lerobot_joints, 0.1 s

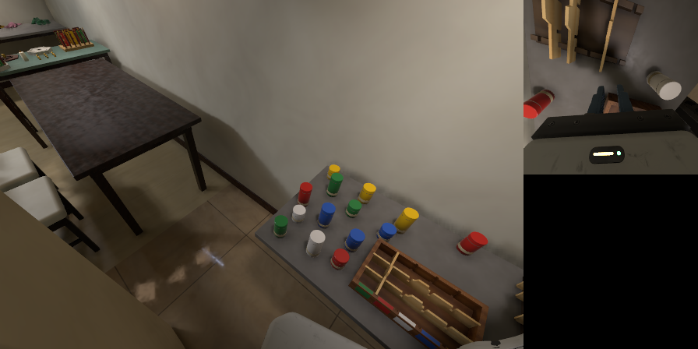R joints 47 37 101 0 42 39, 435 -402 131, 0 0 -100, -100 -8 0, 22. Torso joints 539. Base. Camera -3 184 773, 64 30 -71, 42 -91 0
{"j1.pos": 47.0, "j2.pos": 37.5, "j3.pos": 100.5, "j4.pos": 0.0, "j5.pos": 41.9, "j6.pos": 38.6, "grip.pos": 20, "t1.pos": 539.2, "forward.pos": 0.0, "left.pos": 0.0, "turn_left.pos": 0.0}

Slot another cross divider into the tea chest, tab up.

{"j1.pos": 50.0, "j2.pos": 41.8, "j3.pos": 92.9, "j4.pos": -0.1, "j5.pos": 44.8, "j6.pos": 45.1, "grip.pos": 20, "t1.pos": 539.1, "forward.pos": 0.0, "left.pos": 0.0, "turn_left.pos": 0.0}
